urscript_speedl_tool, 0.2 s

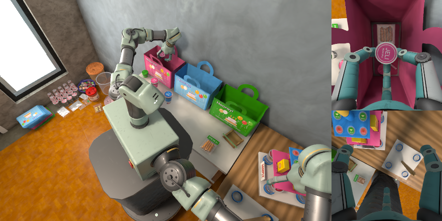R 452 657 135, 30 95 -1, -64 19 -75, 142, tips 0 -82 147, 71 41 147, -71 41 147. L -18 852 1067, -29 92 27, 26 -19 95, 34, tips 0 26 146, 23 -13 146, -19 -11 145. Base. Camera 1033, 0 82 57, 100 0 0

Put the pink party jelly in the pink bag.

speedl(in_tool([-0.002, -0.001, -0.001, 0.00, 0.00, 0.00]), a=5) # right
rq_move(0) # right
set_thumb([0.000, 0.000, 0.000]) # right
set_index([0.000, 0.000, 0.000]) # right
set_middle([0.000, 0.000, 0.000]) # right
speedl(in_tool([0.012, 0.004, 0.226, 0.08, -0.19, -0.01]), a=5) # left
rq_move(221) # left
set_thumb([0.000, 0.000, 0.000]) # left
set_index([0.000, 0.000, 0.000]) # left
set_middle([0.000, 0.000, 0.000]) # left
set_base([0.000, 0.000, 0.00])
